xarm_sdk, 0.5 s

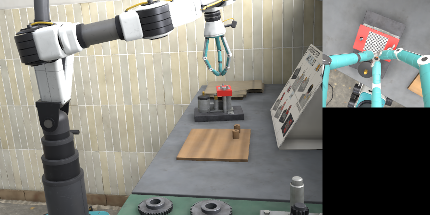R 642 109 181, 10 11 -99, -17 -98 -13, 9, tips 0 -11 199, 9 6 199, -8 5 199. Base. Camera 555 -1408 468, -10 96 -26, 99 8 -7
arm.set_servo_cartesian([642.0, 109.4, 181.3, -172.5, -4.4, -10.7])
arm.set_gripper_position(42)
arm.move_thumb(0.0, -11.5, 199.1)
arm.move_index(9.4, 5.5, 199.3)
arm.move_middle(-8.1, 5.3, 199.0)
base.move(0.0, 0.0, 0.0)

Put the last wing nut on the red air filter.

arm.set_servo_cartesian([646.7, 152.9, 155.2, -179.4, -1.1, -12.0])
arm.set_gripper_position(0)
arm.move_thumb(0.0, 0.1, 195.1)
arm.move_index(-3.7, -4.7, 193.2)
arm.move_middle(2.5, -1.7, 194.8)
